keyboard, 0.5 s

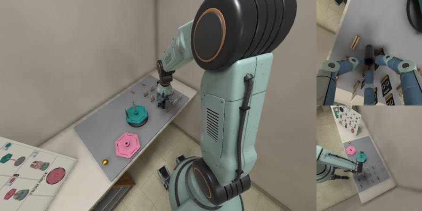R 37 548 444, 0 100 0, -74 0 67, 26, tips 0 -20 147, 18 11 147, -18 10 147. Base. Camera 1498, 0 81 59, 100 0 0

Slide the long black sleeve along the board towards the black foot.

> f19 x21 thumb 0 6 -1 index -7 -3 -2 middle 7 -4 -2
